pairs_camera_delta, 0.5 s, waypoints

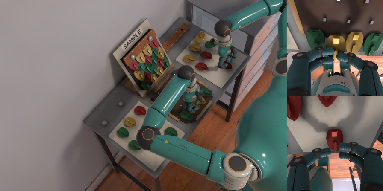R 395 -149 1743, 27 57 78, 62 -72 31, 15, tips 0 -17 129, 12 15 131, -12 15 131. L 231 49 1650, 27 57 78, 62 -72 31, 4, tips 0 12 129, 12 -10 130, -12 -10 130. Base. Camera 1546, -9 -46 -88

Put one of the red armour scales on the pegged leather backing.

R: position x=+4 y=+10 z=+13 rotation rx=+0.0 ry=-0.2 rz=-0.4 grip=-1 thumb thumb_x=+0 thumb_y=+0 thumb_z=+0 index index_x=+0 index_y=-1 index_z=+0 middle middle_x=+0 middle_y=+0 middle_z=+0 | L: position x=+1 y=+9 z=+20 rotation rx=+0.0 ry=+0.0 rz=-0.1 grip=-4 thumb thumb_x=+0 thumb_y=-12 thumb_z=-7 index index_x=+0 index_y=+11 index_z=-6 middle middle_x=+0 middle_y=+9 middle_z=-6 | base forward=+0 left=+0 turn_left=+0.0
